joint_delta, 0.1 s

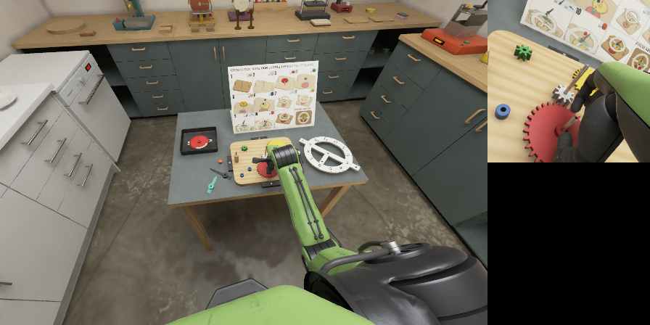R joints 11 12 104 -77 26, 546 -245 46, 6 6 -100, 92 -38 4, 18, tips 17 24 107, 17 69 107, 7 44 67, -10 41 60. Torso joints 771. Base. Camera 122 -20 669, 59 -17 -79, -27 -96 0

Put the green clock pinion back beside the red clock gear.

R520503530446503502t499498500i499502500m500500505r500500504 B500500500
